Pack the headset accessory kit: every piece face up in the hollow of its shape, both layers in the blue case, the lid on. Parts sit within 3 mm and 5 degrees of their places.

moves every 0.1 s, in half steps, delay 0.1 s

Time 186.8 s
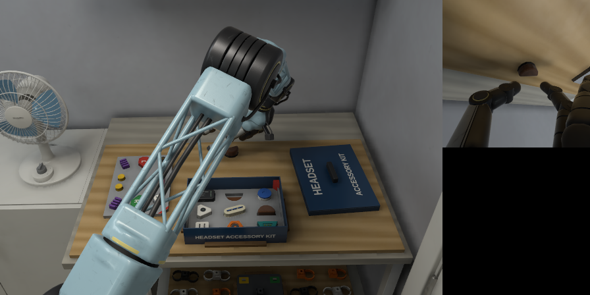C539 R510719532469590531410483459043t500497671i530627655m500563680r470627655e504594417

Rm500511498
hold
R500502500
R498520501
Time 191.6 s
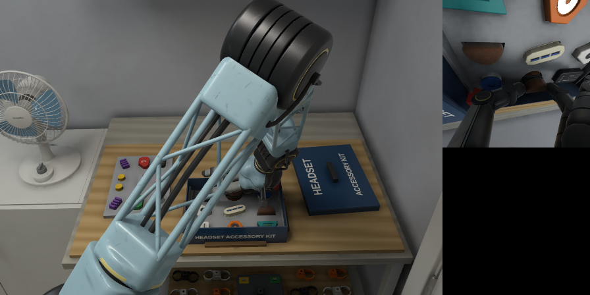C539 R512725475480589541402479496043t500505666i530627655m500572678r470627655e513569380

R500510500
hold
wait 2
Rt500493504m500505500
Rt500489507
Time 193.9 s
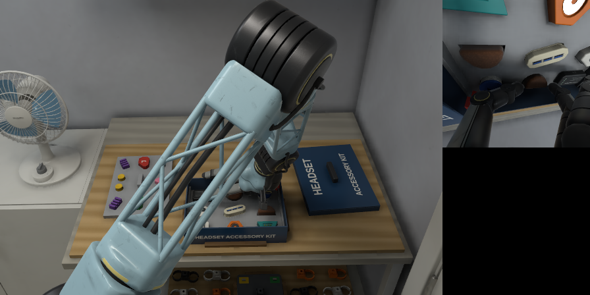C539 R512726475480589541402479496053t500502668i530627655m500579678r470627655e515570381

R486436503497512497500t500497502
R474426505493524498500t500501499
R469444507491530499500t500504498
R470474505490530497500e415462523
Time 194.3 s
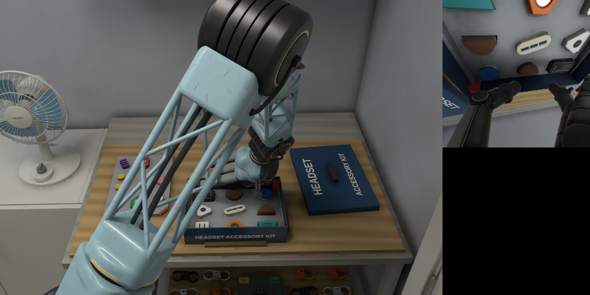C539 R509715476484590540402480505058t500497671i530627655m500578678r470627655e503561379

R472490506490530497500t500503498e424476531
R470492507490530497500e424480531
R469490507490530497500e422482531
R470492507489530500500e420486532
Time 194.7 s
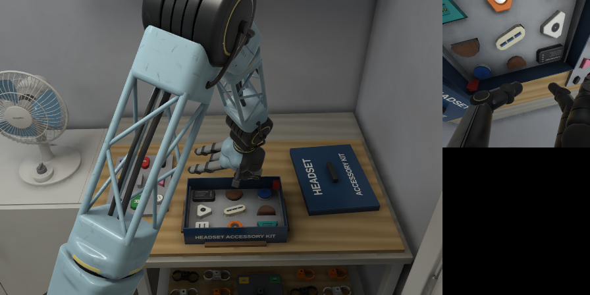C539 R504711477494593537405482528054t500501668i530627655m500578678r470627655e487555384

R470494507489532500500e422490531
R470496507489532500500e424494531
R469496507491532499500e426496530
R469498507491532499500e431498528
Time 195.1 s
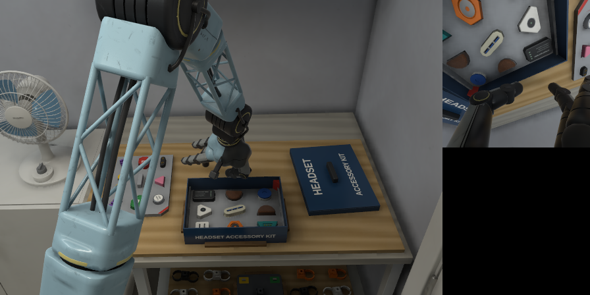C539 R498710478501595531414485549054t500501668i530627655m500578678r470627655e472552390

R472498506489530500500e437500526
R482498504494520500500e456502519
hold
hold
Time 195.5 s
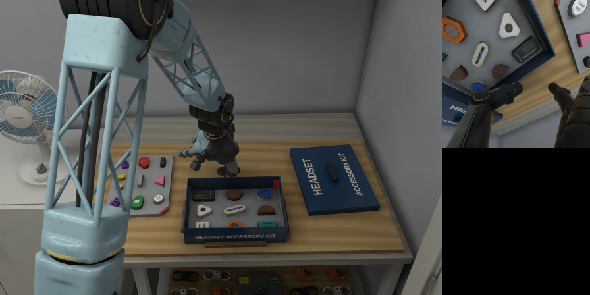C539 R492709480506597525426488566054t500501668i530627655m500578678r470627655e460552395

hold
R505506496501500508500
R513510489502500516500e557506487
R520512486504500522500e571508484
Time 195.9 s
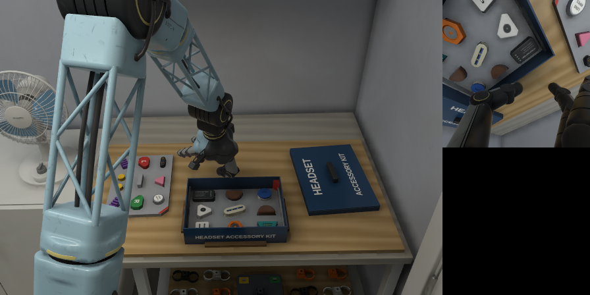C539 R492710480505597525427486566054t500501668i530627655m500578678r470627655e462552395

R519512487507500523500e576510480
R517512487507500525500e582512480
R522514483507502525500e582516480
R522516483508502527500e580520481
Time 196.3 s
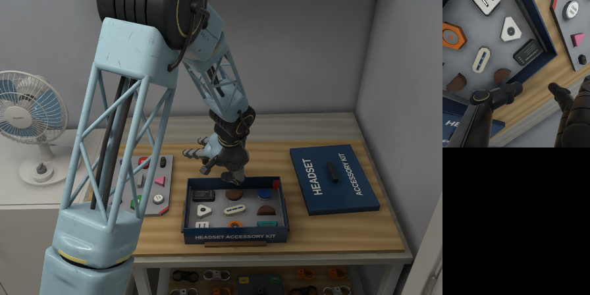C539 R496712477490595528430473566054t500501668i530627655m500578678r470627655e476554392

R520516484508502527500e578524481
R522516483509502529500e581528478
R520514486508504527500e581528476
R513510489
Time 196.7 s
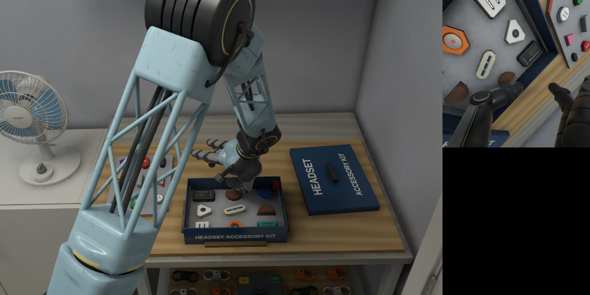C539 R500715474474591533437458565054t500501668i530627655m500578678r470627655e491559388

hold
R497500499501500502500
R500500500501500502500
hold
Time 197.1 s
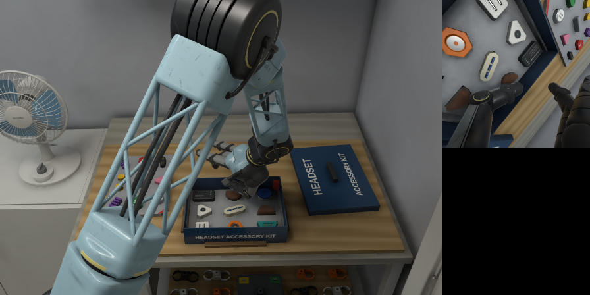C539 R501717472468588536441452565054t500501668i530627655m500578678r470627655e498561386

R498504501
R498514501
R500526500
R501528504
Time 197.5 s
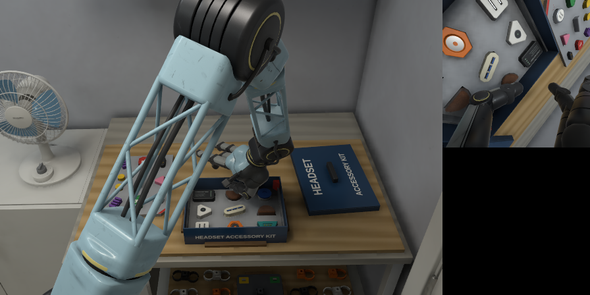C539 R501718472468588536442452565054t500501668i530627655m500578678r470627655e499562386

R501522508
R502514510
R502508512
R500508513t500499501
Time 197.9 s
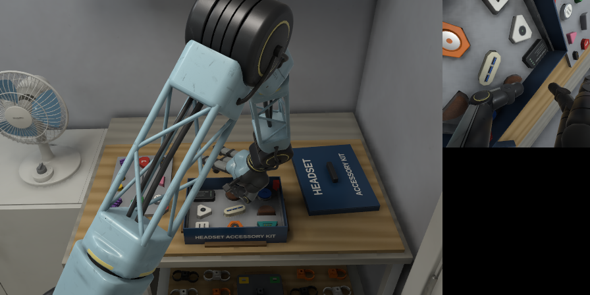C539 R501722474468588536442452565053t500502667i530627655m500578678r470627655e502565389

R500508511
R498504507
hold
hold
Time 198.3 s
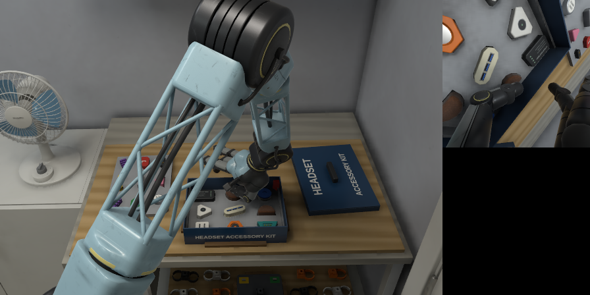C539 R501724476468588536442452565053t500502668i530627655m500578678r470627655e502567390

R500496500
R501480497
R500460496
R499452496
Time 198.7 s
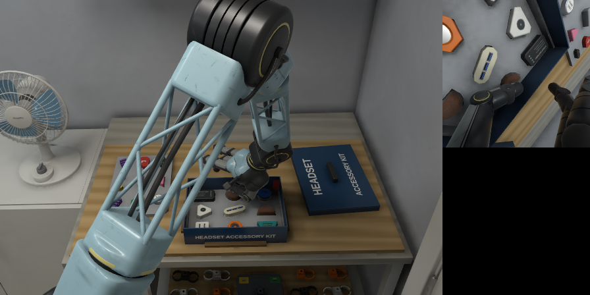C539 R501722476468588536442452565054t500502668i530627655m500578678r470627655e501566390

R499456496
R499474498
hold
hold
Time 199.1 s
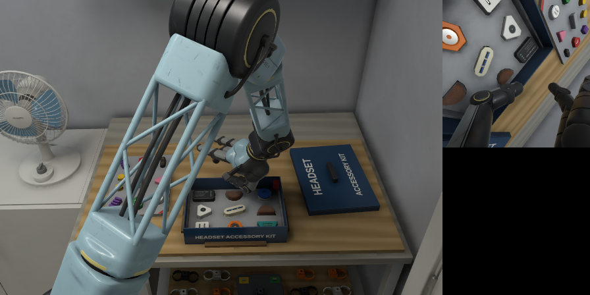C539 R501714475468588536442452565054t500502668i530627655m500578678r470627655e497561386

hold
R482492503497514499500t500478507i500497502m500498500r500497502
R466484506494528496500t500473508m500494500
R450482510493540494500m500491500
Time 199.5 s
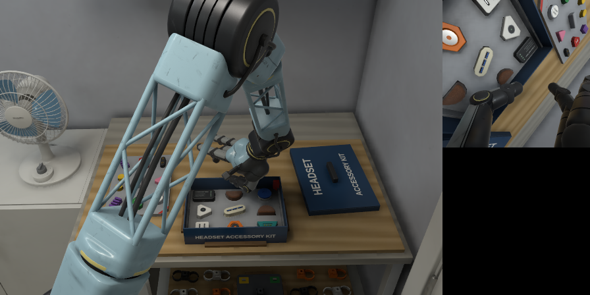C539 R501714475469588536444452568057t500498669i530626656m500578678r470626656e495560386

R447484511492544495500m500490500
R449486513492546495500m500489500e423472505
R454486513492540495500m500489500e432478506
R460490508492532496500m500489500e440484510
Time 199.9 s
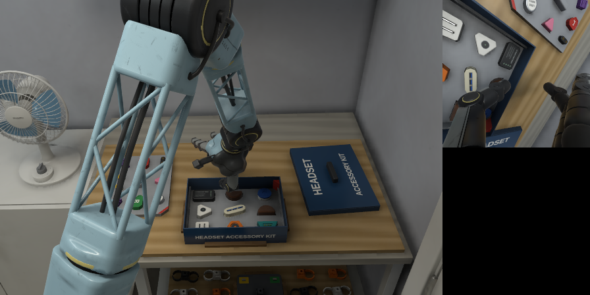C539 R491710478484591539466458584068t500476676i530619662m500566678r470619662e480553387

R467492508493528498500m500489500e441488513
R469496507493528498500m500489500e437492515
R469496507495528498500m500488500e433494514
R469496507495526498500m500488500e431494515
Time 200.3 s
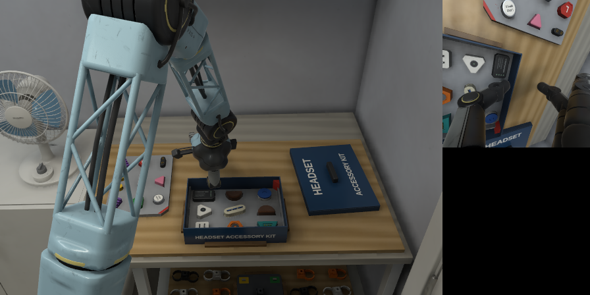C539 R484709480493593537485463592055t500475676i530619662m500553678r470619662e468551389

R469496507493526498500m500488500e430496518
R467498508492528501500m500488500e429500520
R467500508492530501500m500489500e426502519
R467500508493530498500m500489500e428504518
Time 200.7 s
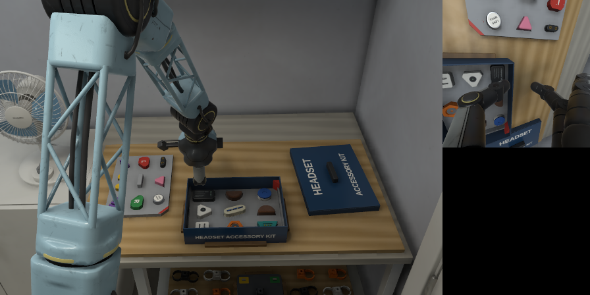C539 R477708481500594533504467594040t500475676i530619662m500539678r470619662e455550392

R467500510493530498500m500489500e432506517
R464502511494532500500t500503499m500497499e430510518
R457504512492538501500t500509497i500503498m500490497r500503498e426514519
R454504513490542502500t500499500i500506495m500498500r500506495e427516521
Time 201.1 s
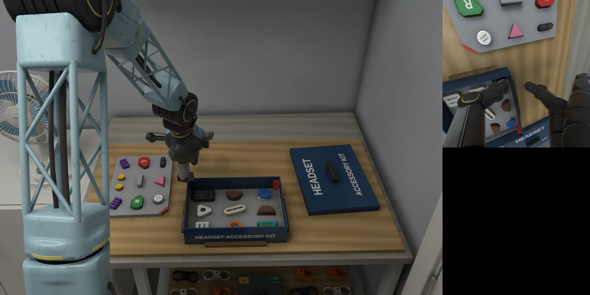C539 R470708483507596528525471593028t500475676i530619662m500527678r470619662e441551396

R452506514491544503500t500497501m500498501e434518523
R448510515491550505500t500499500i500503497m500499500r500503497e431524526
R438512517489558506500t500506498i500497502m500490497r500497502e423532529
R430512520488562509500t500499500i500501499m500501500r500501499e418538531
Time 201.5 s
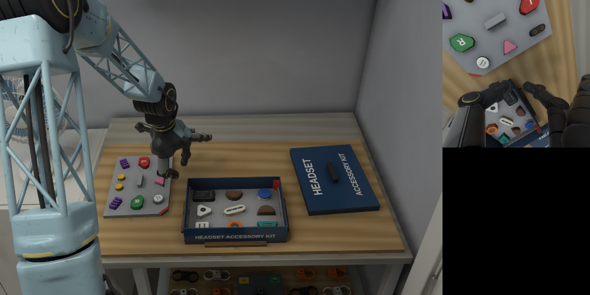C539 R461709486511598519554478581024t500476675i530624658m500524677r470624658e427555401

R421514523487572511500t500497501m500502502e420544532
R415516525489580515500e426546532
R415518523491580516500
R422516521495572515500
